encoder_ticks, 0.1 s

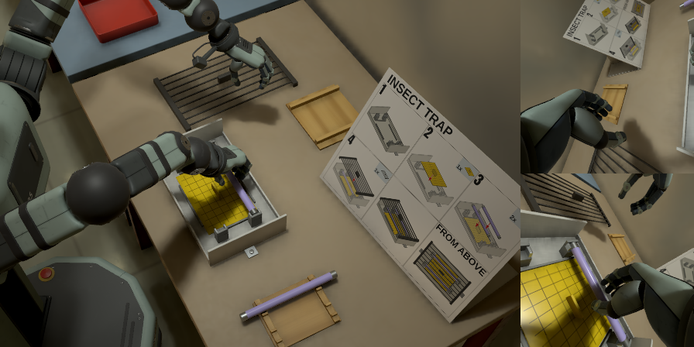R joints 125 -4 51 95 24 0 -31, 490 114 62, 0 0 -100, 69 73 0, 27, tips 12 21 105, 18 64 107, 3 58 105, -11 58 102. L joints 150 48 31 107 44 -5 -41, 534 303 150, -1 0 -100, -100 7 1, 41, tips 12 -13 105, 18 -66 105, 3 -66 105, -11 -66 102. Torso joints 631. Base. Camera 565 -700 1204, 0 58 -81, 100 1 0
3468,2007,2623,3134,2317,2049,1691,27,12,21,105,18,64,107,3,58,105,-11,58,102,3752,2598,2396,3270,2552,1997,1584,41,12,-13,105,18,-66,105,3,-66,105,-11,-66,102,631,0,0,2048

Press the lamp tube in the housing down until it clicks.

3462,1961,2634,3097,2371,2058,1771,25,12,20,105,17,59,106,3,58,105,-11,58,102,3753,2599,2396,3271,2553,1998,1585,41,13,-12,105,18,-66,105,3,-66,105,-11,-66,102,631,0,0,2048
